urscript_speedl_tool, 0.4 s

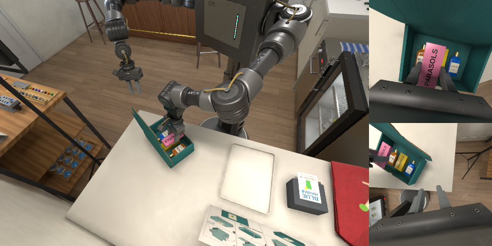R -306 604 668, 4 95 -29, -99 8 13, 30. L -119 734 460, -17 98 -12, -60 0 80, 44. Base. Camera 852, -7 80 59, 100 8 0

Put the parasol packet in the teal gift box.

speedl(in_tool([0.000, 0.000, 0.000, 0.00, 0.00, 0.00]), a=5) # right
rq_move(185) # right
speedl(in_tool([0.009, 0.071, 0.011, 0.00, 0.00, -0.01]), a=5) # left
rq_move(158) # left
set_base([0.000, 0.000, 0.000])
